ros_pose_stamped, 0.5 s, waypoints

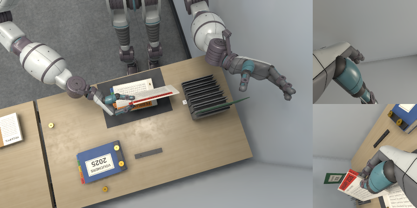R 482 -65 183, -12 99 1, 85 11 -52, 0, tips 21 47 153, 30 68 155, 6 68 153. L 574 371 523, 81 -17 56, -22 -97 2, 119, tips 21 14 152, 30 -130 154, 6 -130 154. Base. Camera 703 12 1189, -19 3 -98, 13 99 1
right_pose: {position: {x: 0.4821, y: -0.0651, z: 0.1835}, orientation: {x: -0.591, y: -0.384, z: -0.310, w: 0.638}}
right_gripper: {position: 0.0002}
right_thumb: {thumb_x: 0.0214, thumb_y: 0.0474, thumb_z: 0.1527}
right_index: {index_x: 0.0299, index_y: 0.0677, index_z: 0.1548}
right_middle: {middle_x: 0.0061, middle_y: 0.0684, middle_z: 0.1533}
left_pose: {position: {x: 0.5743, y: 0.3714, z: 0.5235}, orientation: {x: 0.468, y: -0.043, z: 0.877, w: 0.105}}
left_gripper: {position: 0.1190}
left_thumb: {thumb_x: 0.0214, thumb_y: 0.0135, thumb_z: 0.1519}
left_index: {index_x: 0.0299, index_y: -0.1296, index_z: 0.1536}
left_middle: {middle_x: 0.0058, middle_y: -0.1301, middle_z: 0.1545}
base: {forward: 0.0000, left: 0.0000, turn_left: 0.000}

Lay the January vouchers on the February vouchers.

right_pose: {position: {x: 0.4641, y: -0.1329, z: 0.1402}, orientation: {x: -0.681, y: -0.190, z: -0.124, w: 0.696}}
right_gripper: {position: 0.0000}
right_thumb: {thumb_x: 0.0243, thumb_y: 0.0727, thumb_z: 0.1423}
right_index: {index_x: 0.0289, index_y: 0.0510, index_z: 0.1473}
right_middle: {middle_x: 0.0061, middle_y: 0.0624, middle_z: 0.1513}
left_pose: {position: {x: 0.5742, y: 0.3715, z: 0.5237}, orientation: {x: 0.468, y: -0.044, z: 0.877, w: 0.105}}
left_thumb: {thumb_x: 0.0213, thumb_y: 0.0135, thumb_z: 0.1519}
base: {forward: -0.0001, left: 0.0001, turn_left: 0.000}
